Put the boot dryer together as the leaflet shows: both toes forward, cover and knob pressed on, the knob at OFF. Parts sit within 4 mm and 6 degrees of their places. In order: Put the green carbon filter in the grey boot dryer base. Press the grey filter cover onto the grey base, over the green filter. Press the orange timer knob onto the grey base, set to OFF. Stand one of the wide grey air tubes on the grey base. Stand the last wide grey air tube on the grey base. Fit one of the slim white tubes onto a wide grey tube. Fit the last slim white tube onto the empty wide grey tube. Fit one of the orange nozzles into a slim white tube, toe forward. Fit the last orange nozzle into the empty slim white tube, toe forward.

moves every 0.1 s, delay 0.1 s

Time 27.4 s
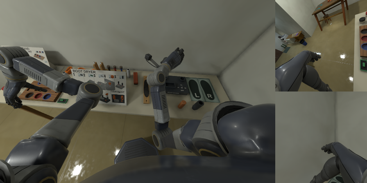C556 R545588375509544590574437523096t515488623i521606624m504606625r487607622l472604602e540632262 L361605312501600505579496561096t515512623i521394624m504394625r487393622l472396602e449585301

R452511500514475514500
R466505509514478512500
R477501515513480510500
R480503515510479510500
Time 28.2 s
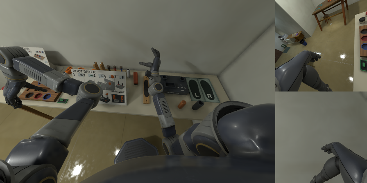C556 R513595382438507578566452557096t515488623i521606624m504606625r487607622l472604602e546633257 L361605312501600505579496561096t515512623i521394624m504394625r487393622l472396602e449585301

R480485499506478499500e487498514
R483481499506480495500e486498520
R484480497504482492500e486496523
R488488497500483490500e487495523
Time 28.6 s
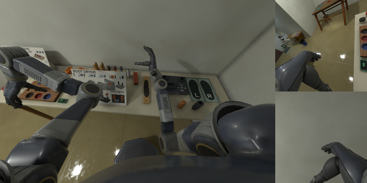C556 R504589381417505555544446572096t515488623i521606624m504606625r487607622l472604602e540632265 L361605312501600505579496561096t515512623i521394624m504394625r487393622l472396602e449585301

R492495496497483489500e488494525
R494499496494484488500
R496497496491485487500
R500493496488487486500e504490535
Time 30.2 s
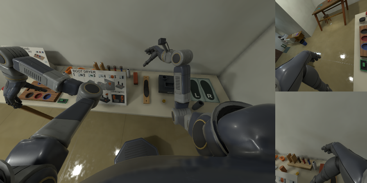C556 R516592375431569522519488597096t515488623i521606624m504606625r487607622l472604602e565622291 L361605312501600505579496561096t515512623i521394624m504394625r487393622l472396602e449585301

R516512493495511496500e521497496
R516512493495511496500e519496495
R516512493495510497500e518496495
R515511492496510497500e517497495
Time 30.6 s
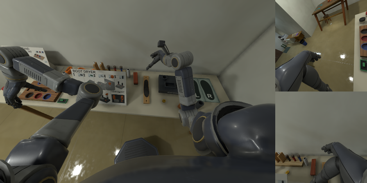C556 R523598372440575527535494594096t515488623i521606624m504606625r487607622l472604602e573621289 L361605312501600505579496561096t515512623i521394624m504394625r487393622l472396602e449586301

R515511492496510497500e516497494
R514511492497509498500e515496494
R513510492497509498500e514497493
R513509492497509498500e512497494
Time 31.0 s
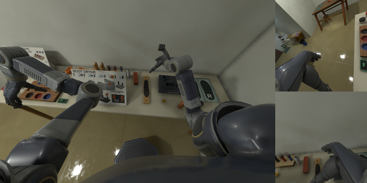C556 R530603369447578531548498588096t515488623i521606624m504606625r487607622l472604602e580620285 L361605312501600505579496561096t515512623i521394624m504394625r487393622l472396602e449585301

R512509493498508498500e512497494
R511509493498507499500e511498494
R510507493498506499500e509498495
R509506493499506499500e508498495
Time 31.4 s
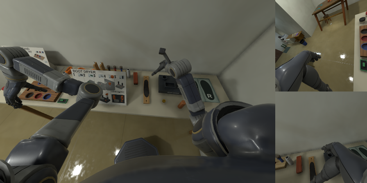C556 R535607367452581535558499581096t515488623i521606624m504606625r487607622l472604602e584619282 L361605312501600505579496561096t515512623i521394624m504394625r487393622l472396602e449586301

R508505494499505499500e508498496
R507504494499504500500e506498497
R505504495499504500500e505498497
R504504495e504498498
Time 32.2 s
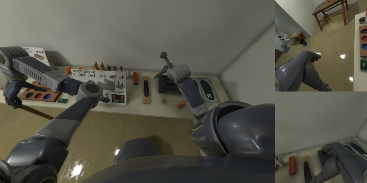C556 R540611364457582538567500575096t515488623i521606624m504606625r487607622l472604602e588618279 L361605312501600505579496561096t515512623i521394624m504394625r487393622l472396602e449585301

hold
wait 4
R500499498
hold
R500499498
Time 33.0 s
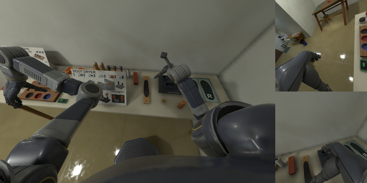C556 R540611364457582538567500574096t515488623i521606624m504606625r487607622l472604602e588618279 L361605312501600505579496561096t515512623i521394624m504394625r487393622l472396602e449586301

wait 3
L499500498
L498500497500498502500
L496499495500496503500
L495499494500495505500
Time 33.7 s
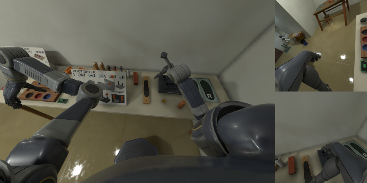C556 R540611363457582538567500574096t515488623i521606624m504606625r487607622l472604602e588618279 L360605311498600505577498564096t515512623i521394624m504394625r487393622l472396602e449586301

L493499493500494507500
L491498491500493508500
L490497489501491510500
L489497488501490512500
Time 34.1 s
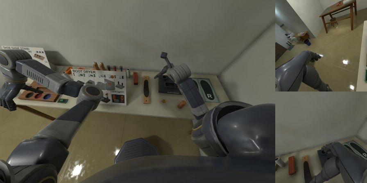C556 R540611363457582538567500574096t515488623i521606624m504606625r487607622l472604602e588618279 L356604308485599504569507572096t515512623i521394624m504394625r487393622l472396602e449590299

L487496487501490514500
L486494485502489515500
L486492485502488517500
L486490485502488519500
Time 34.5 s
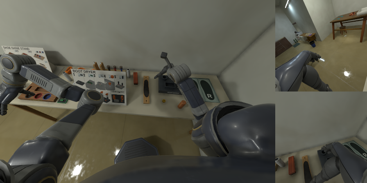C556 R540611363457582538567500574096t515488623i521606624m504606625r487607622l472604602e588618279 L349602302462593502553520583096t515512623i521394624m504394625r487393622l472396602e448595296

L486488484503489521500e500515491
L487487484504490523500e501515490
L488484485504490525500e500517488
L489482486505492527500e498518486
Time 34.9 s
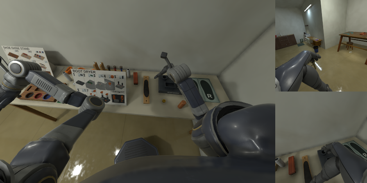C556 R540611364457582538567500575096t515488623i521606624m504606625r487607622l472604602e588618279 L342595295433574498530530591096t515512623i521394624m504394625r487393622l472396602e448602292

L490480487506494528500e498519485
L493478490507496529500e498518484
L496477492508498530500e498518483
L498476495508500530500e498518482
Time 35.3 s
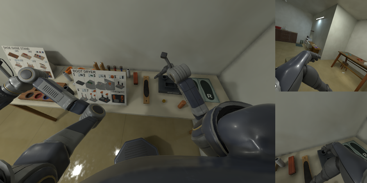C556 R540611364457582538567500575096t515488623i521606624m504606625r487607622l472604602e588618279 L338584291408538498510529595096t515512623i521394624m504394625r487393622l472396602e448611284

L501476497508503531500e498519480
L505473500506507532500e499520476
L510468503499511535500e498523470
L517465509487514536500e497525462
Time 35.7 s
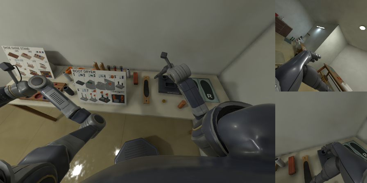C556 R540611364457582538567500574096t515488623i521606624m504606625r487607622l472604602e588618279 L340570292401490510506528596096t515512623i521394624m504394625r487393622l472396602e447620274

L524468520477517534500e497525456
L530473536472523530500e496521456
L535482552471530524500
L539496560471533516500
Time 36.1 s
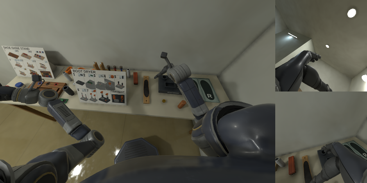C556 R540611364457582538567500575096t515488623i521606624m504606625r487607622l472604602e588618280 L353557310424461552516566573096t515512623i521394624m504394625r487393622l472396602e445629255

L540514559471531508500
L538531552470528501500
L532537543472524495500
L522527533480521488500
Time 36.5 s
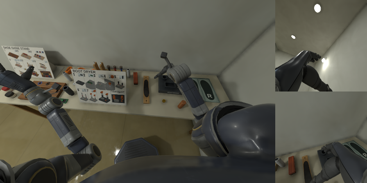C556 R540611364457582538567500575096t515488623i521606624m504606625r487607622l472604602e588618279 L370569335457491590537589527096t515512623i521394624m504394625r487393622l472396602e444632242

L512509526488519483500
L507499522492516481500
L505499517492513481500e477496505
L505502512491510482500e476495502
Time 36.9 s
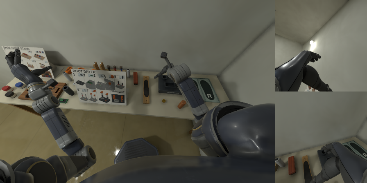C556 R540611364457582538567500575096t515488623i521606624m504606625r487607622l472604602e588618279 L375573346482514597564577501096t515512623i521394624m504394625r487393622l472396602e436631243

L503507506490507482500e476495499
L501512501489504482500e476495497
L499515497488501482500e476495495
L497519493488498483500e476494493
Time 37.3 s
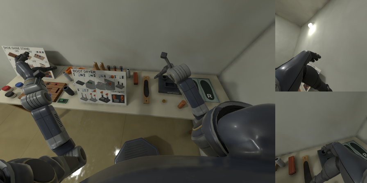C556 R540611364457582538567500575096t515488623i521606624m504606625r487607622l472604602e588618279 L376579347495533594582555485096t515512623i521394624m504394625r487393622l472396602e426629242

L495522489488496484500e478494490
L494525484488494484500e479493488
L493526480488492485500e480493487
L491527477488490487500e481493486
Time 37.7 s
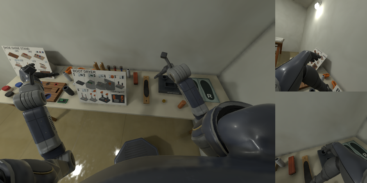C556 R540611364457582538567500575096t515488623i521606624m504606625r487607622l472604602e588618279 L374591341496550586594531486096t515512623i521394624m504394625r487393622l472396602e417626236

L491526474488488488500e483492486
L491526472489487488500e485492485
L492524470490487490500e486492485
L492523469491487491500e488493485
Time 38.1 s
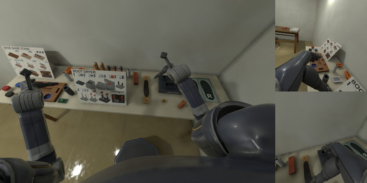C556 R540611364457582538567500575096t515488623i521606624m504606625r487607622l472604602e588618279 L370603328491565576599513502096t515512623i521394624m504394625r487393622l472396602e411623229

L493521469491487492500e489493486
L494519471492488493500e490493487
L496517473493490495500e492494488
L499516477492492496500e492494489
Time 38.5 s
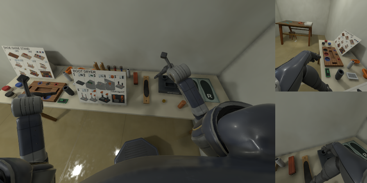C556 R540611364457582538567500574096t515488623i521606624m504606625r487607622l472604602e588618280 L367612315485574565598503519096t515512623i521394624m504394625r487393622l472396602e408621223

L501515483492495496500e491493492
L503514488492499496500e492493494
L504512492493501497500e493494495
L504509494494502498500e494495497
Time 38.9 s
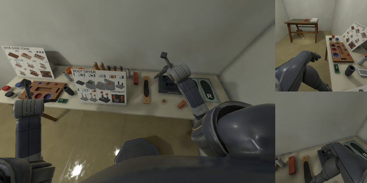C556 R540611364457582538567500575096t515488623i521606624m504606625r487607622l472604602e588618280 L368619309487582556597500522096t515512623i521394624m504394625r487393622l472396602e405618219

L503506496496501499500e495497498
L502503498498501499500
hold
L500500499
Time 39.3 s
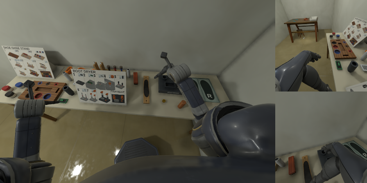C556 R540611364457582538567500574096t515488623i521606624m504606625r487607622l472604602e588618280 L368621308489584553598500521096t515512623i521394624m504394625r487393622l472396602e404617219

hold
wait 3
L501499498
hold
hold
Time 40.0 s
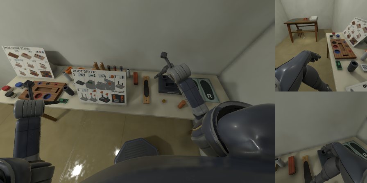C556 R540611364457582538567500574096t515488623i521606624m504606625r487607622l472604602e588618280 L368621308489584553598500521096t515512623i521394624m504394625r487393622l472396602e404617218

hold
Lm500502500
Li498500500m500519499r500511501l500502501
Li496500500m500544485r500542494l502524507
Li495500500m502556462r502564467l506554496
Lm502543456r503552447l507562468
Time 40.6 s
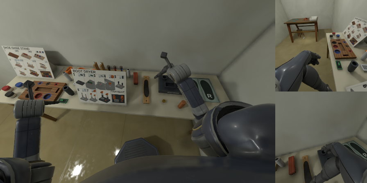C556 R540611364457582538567500574096t515488623i521606624m504606625r487607622l472604602e588618280 L368621308489584553598500521081t515512623i518394624m504437610r488435615l474421609e404618218

Li498500500m502519468r502525453l504539454
Ll501512464
Lm500501494r500500493l500500483
Lm500500495
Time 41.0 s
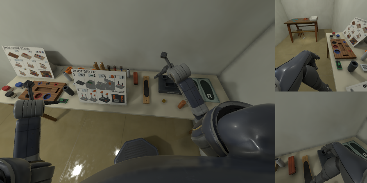C556 R540611364457582538567500574096t515488623i521606624m504606625r487607622l472604602e588618280 L368621308489584553598500521072t515512623i516395624m506457578r490460568l478461563e404617218

Lr500500498
Ri501500500r500489501l500498501 Ll501500498
Ri502500500m501500500r500458494l502476507
Rm502500500r502436467l506446496 L501499499
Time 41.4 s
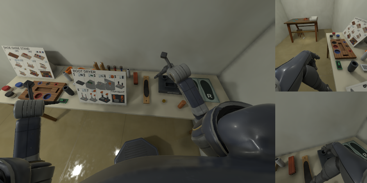C556 R540611364457582538567500574096t515488623i522605624m504606625r487592622l472598605e588618280 L368621308489584553598500521072t515512623i516395624m506456574r490460566l479461560e404617218

Ri502500500m502500500r503448447l507438468
Rr502475453l504461454 Lr500499500
Rl501488464
Rr500500493l500500483
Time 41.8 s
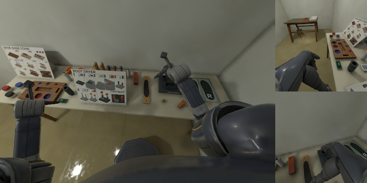C556 R540611364457582538567500574096t515488623i524605624m506606625r490540569l478539566e588618280 L369621308489584553598500521072t515512623i516395624m506456574r490460566l479461560e404617219

Rr500501497 Lt500499500i500501500
R500495503501500501500r500500498 L500505499497500500500t500491501i500509501
R498488509502500502500r500500499l501500498 L500515500494500499500t500489501i500511501
R497485518504500504500 L500521500492500498500t500485501i500516501
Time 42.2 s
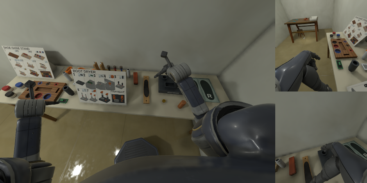C556 R540608366456581540567500574096t515488623i524605624m506606625r490540566l478538560e588617282 L368624308489587549598500521060t515505624i516403625m506456574r490460566l479461559e404617220

R496486525506500508500 L500521500492500498500t500487500i500514500
R496488526507500508500 L500515500494500499500t500487500i500513500e496497504
R496490521506500506500 Lt500494500i500506500
R498493512504500504500 Lt500494500i500504500
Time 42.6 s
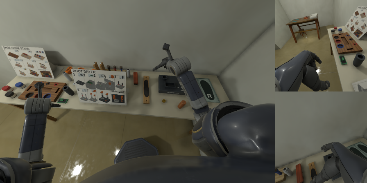C556 R537603377448572546567500575096t515488623i524605624m506606625r490540566l479539560e587615286 L369631308491591541598500521038t515490624i516418625m506456574r490460566l479461559e403617220

Lt500487499i500512499m500500499r500500499l500499499
Lt499497500i499501500m501500500r500501500l500499500
R500499499 Lt500489499i500511499m500500499r500500499l500500499
Lt500504501i500494501m500500501r500500501l500500501
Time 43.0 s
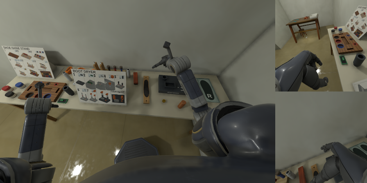C556 R537602378447571547567500575096t515488623i524605624m506606625r490540566l479539560e587615287 L368631308491591541598500521028t515483624i515424625m506456574r490460566l479461559e403617221

Lt500504500
B501502499
Lt500503500 B502509497
B504518493
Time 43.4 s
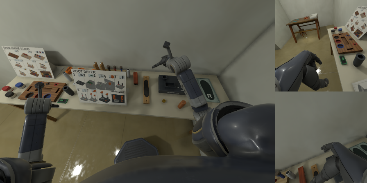C556 R537602378447570547567500575096t515488623i524605624m506606625r490540566l479539560e586615287 L368630308491591541598500521033t515486624i515420626m506456575r490460566l478461560e402617220

B506526490
B509534487
B511542484
B512548481
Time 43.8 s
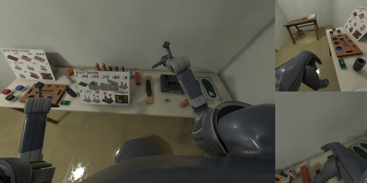C556 R537602378447571547567500575096t515488623i524605624m506606625r490540566l479539560e586615287 L368631308491591541598500521034t515487624i515419626m506456575r490460566l478461560e402617221

B514553479
B515558477
B516562476
B517564475
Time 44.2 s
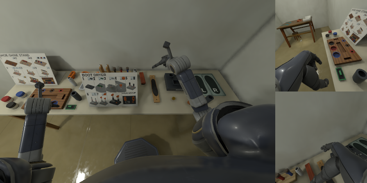C556 R537602378447571547567500575096t515488623i524605624m506606625r490540566l479539560e587615287 L368631308491591541598500521034t515487624i515419626m506456575r490460566l478461560e402617221

B517565474
B517566474
R501500499 B517565474
B517563475
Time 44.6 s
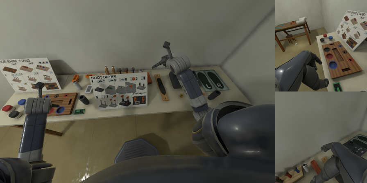C556 R537602378447571547567500575096t515488623i524605624m506606625r490540566l479539560e587615287 L368631308491591541598500521034t515487624i515419626m506456575r490460566l478461560e403617221

B516560477
B514556478
B513551480
B511545483
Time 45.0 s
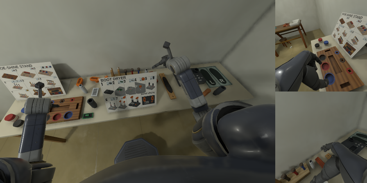C556 R537602378447571547567500575096t515488623i524605624m506606625r490540566l479539560e588615287 L369631308491591541598500521034t515487624i515419626m506456575r490460566l478461560e404617221

B510538485
B508530488
B505522491
B503513495
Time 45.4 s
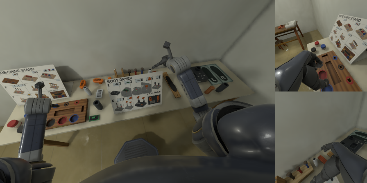C556 R538602378447571547567500575096t515488623i524605624m506606625r490540566l479539560e588615286 L369631308491591541598500521034t515487624i515419626m506456575r490460566l478461560e404617220

hold
hold
hold
hold
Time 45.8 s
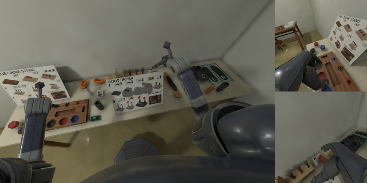C556 R537602378447571547567500575096t515488623i524605624m506606625r490540566l479539560e587615287 L368631308491591541598500521034t515487624i515419626m506456575r490460566l478461560e403617221

hold
hold
hold
hold
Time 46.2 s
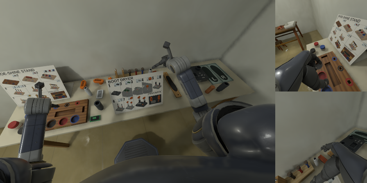C556 R537602378447571547567500575096t515488623i524605624m506606625r490540566l479539560e587615287 L369631308491591541598500521034t515487624i515419626m506456575r490460566l478461560e403617221

hold
L514502498499500500500
L528506497
L541510496498500499500e513510503
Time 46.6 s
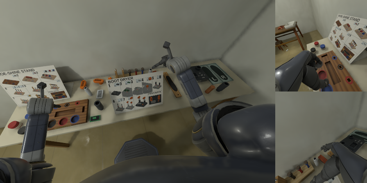C556 R537602378447571547567500575096t515488623i524605624m506606625r490540566l479539560e587615287 L374632307491591540598500521034t515487624i515419626m506456575r490460566l478461560e406619221

L548514495496500499500e514510504
L549520495495500499500e517511505
L547526495495501499500e518511504
L543532496494501499500e517509502
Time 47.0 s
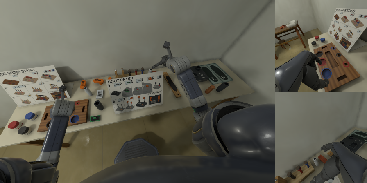C556 R537602378447571547567500575096t515488623i524605624m506606625r490540566l479539560e587615287 L395641305492594534598500520034t515487624i515419626m506456575r490460566l478461560e413624222

L539537496494500498500e516508502
L537539496495500498500e514507501
L534538496496500499500
L527530497497500499500
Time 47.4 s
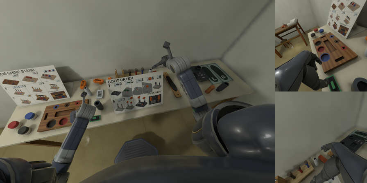C556 R537602378447571547567500575096t515488623i524605624m506606625r490540566l479539560e587615287 L412658304494596527598500520034t515487624i515419626m506456575r490460566l478461560e419627223

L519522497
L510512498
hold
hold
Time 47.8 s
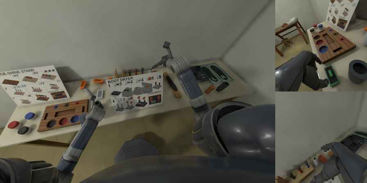C556 R537602378447571547567500575096t515488623i524605624m506606625r490540566l479539560e587615287 L417664304495596526598500520034t515487624i515419626m506456575r490460566l478461560e421627223

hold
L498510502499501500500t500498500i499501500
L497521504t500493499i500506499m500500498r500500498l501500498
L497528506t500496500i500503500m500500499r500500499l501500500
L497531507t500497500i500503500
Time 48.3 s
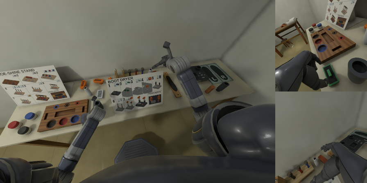C556 R537602378447571547567500575096t515488623i524605624m506606625r490540566l479539560e587615287 L416670305495597525598500520029t515483624i515423625m506456574r490460565l479461559e422628224

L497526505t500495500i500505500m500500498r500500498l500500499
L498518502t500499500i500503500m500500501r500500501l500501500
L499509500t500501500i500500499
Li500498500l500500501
